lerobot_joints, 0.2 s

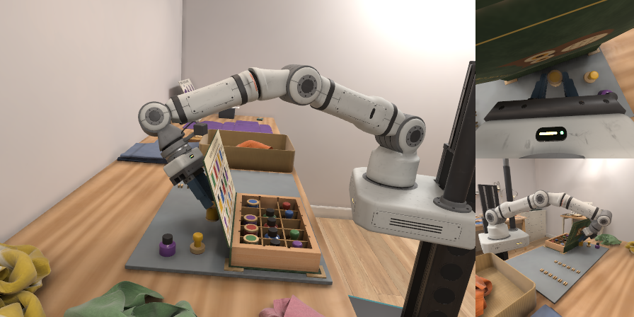R joints -36 66 44 24 102 -144, 517 438 88, -64 2 -77, 3 100 0, 30. Torso joints 452. Camera 286 1101 402, 24 -93 -29, -96 -27 7
{"j1.pos": -35.9, "j2.pos": 65.8, "j3.pos": 44.4, "j4.pos": 23.6, "j5.pos": 102.4, "j6.pos": -144.3, "grip.pos": 27, "t1.pos": 452.0}

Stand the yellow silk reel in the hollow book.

{"j1.pos": -33.8, "j2.pos": 63.7, "j3.pos": 45.4, "j4.pos": 24.2, "j5.pos": 103.0, "j6.pos": -143.0, "grip.pos": 0, "t1.pos": 452.0}
